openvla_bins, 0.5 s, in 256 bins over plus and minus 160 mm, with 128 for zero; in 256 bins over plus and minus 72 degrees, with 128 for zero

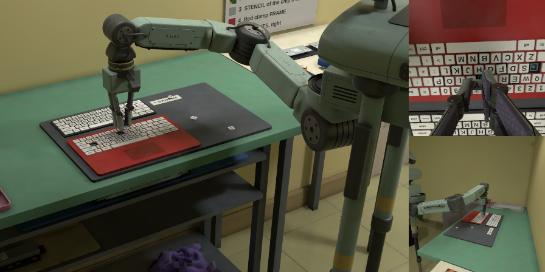R -211 -41 1772, -2 88 48, -86 23 -46, 14. Base. Camera 877, 3 -88 -48

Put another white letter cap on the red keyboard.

123 135 130 128 125 126 21 128 128 128
